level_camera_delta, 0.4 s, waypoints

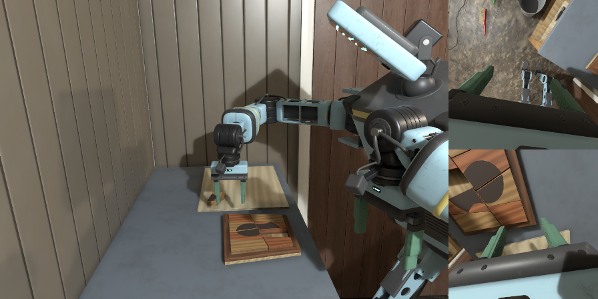R 1 458 989, 0 100 0, -100 0 7, 67. L 268 342 533, 0 100 0, -29 0 96, 110. Base. Camera 545, -1 28 96, 100 4 0

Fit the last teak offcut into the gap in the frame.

R450509654500530499497 L500499500500500500500 B500500500
